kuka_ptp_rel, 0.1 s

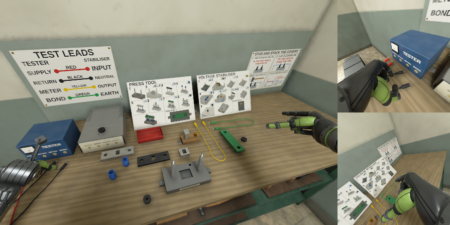R joints 58 91 -53 131 40 -48 132, 493 -330 315, 66 56 -50, 65 -76 0, 72, tips 15 -12 123, 15 106 124, 6 43 74, -10 40 66, -21 39 60. L joints -17 45 24 114 13 -79 97, 391 555 66, 49 -2 -87, -4 -100 1, 12, tips 17 -27 106, 18 -66 108, 6 -43 74, -10 -40 67, -21 -39 60. Torso joints 468. Base. Camera 108 8 602, 80 7 -59, 9 -100 0

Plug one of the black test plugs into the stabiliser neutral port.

R: GRIP(71.2)
L: PTP_REL {A1 0.31, A2 -0.21, A3 -0.53, A4 -0.51, A5 -0.40, A6 0.41, A7 0.10}
L: GRIP(12.4)
